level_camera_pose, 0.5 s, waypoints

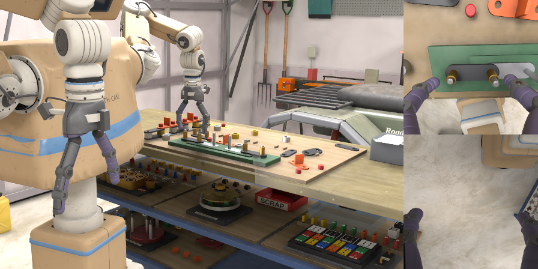R -179 281 770, 0 100 0, 41 0 91, 126, tips 0 -74 146, 0 74 147. L -30 391 1692, 0 100 0, 78 0 -62, 88, tips 0 54 146, 0 -51 147. Base. Camera 469, 0 24 97, 100 -1 0
R455570442500600500541500591126t500500500i500500500 L493598673500600500578500438088t500500500i500500500 B500500500

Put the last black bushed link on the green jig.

L496593690500600500575500433090t500501500i500498500
